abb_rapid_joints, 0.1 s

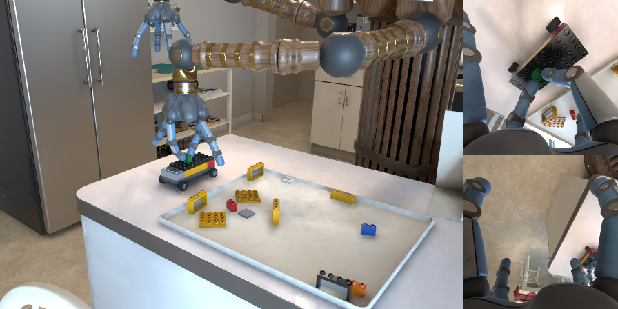R joints 51 106 -84 83 105 -97 -56, 752 -351 1233, 0 0 -100, 0 100 0, 195, tips 0 -110 179, 109 0 179, 0 109 179, -109 0 179. L joints 29 87 -92 76 87 -87 76, 814 153 1002, 1 1 -100, -87 -49 -1, 11, tips 0 16 179, 133 0 168, 0 -15 179, -132 0 168. Torso joints 355. Base. Camera 1128 1309 1439, -35 -87 -35, -93 37 1
T_ROB_R: MoveAbsJ [50.7,105.6,-84.3,83.3,104.8,-97.2,-55.7], vmax, fine, tool0;
T_ROB_R: g_MoveTo 195.4;
T_ROB_R: Set_thumb [0.0,-109.6,178.9];
T_ROB_R: Set_index [109.4,0.0,179.0];
T_ROB_R: Set_middle [0.0,109.4,179.0];
T_ROB_R: Set_ring [-109.4,0.0,179.0];
T_ROB_L: MoveAbsJ [29.3,87.0,-91.7,75.8,86.6,-87.2,75.8], vmax, fine, tool0;
T_ROB_L: g_MoveTo 11.4;
T_ROB_L: Set_thumb [0.0,15.5,179.2];
T_ROB_L: Set_index [133.5,0.0,167.9];
T_ROB_L: Set_middle [-0.2,-15.5,179.1];
T_ROB_L: Set_ring [-131.8,0.0,168.4];
Set_torso [354.9];
Set_base [0.0,0.0,0.0];

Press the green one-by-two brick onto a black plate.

T_ROB_L: MoveAbsJ [29.3,86.9,-91.8,75.9,86.4,-87.1,75.9], vmax, fine, tool0;
T_ROB_L: g_MoveTo 0.0;
T_ROB_L: Set_thumb [0.0,11.2,177.1];
T_ROB_L: Set_index [138.0,0.0,164.2];
T_ROB_L: Set_middle [-0.2,-8.9,175.7];
T_ROB_L: Set_ring [-132.6,0.0,167.7];
